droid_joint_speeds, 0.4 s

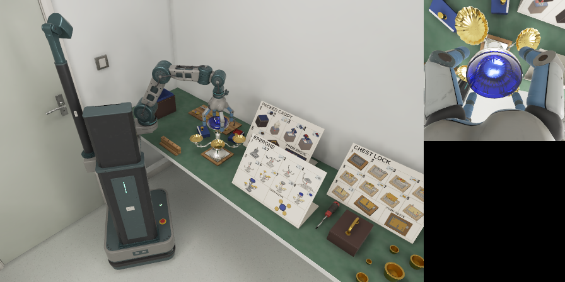R joints 88 23 20 79 1 80 65, -83 -552 1051, 0 0 -100, -100 -5 0, 135, tips 0 -77 157, 76 0 158, 0 77 158, -77 0 158. Torso joints 581. Base. Camera -1439 -217 2001, 77 -17 -62, -22 -98 0

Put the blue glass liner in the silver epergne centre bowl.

[0.03, -0.07, -0.08, -0.25, 0.14, 0.30, -0.10, 0.16, 0.000, 0.000, 0.000, 0.000, 0.000, 0.000, 0.000, 0.000, 0.000, 0.000, 0.000, 0.000, 0.000, 0.000, 0.000, 0.000]
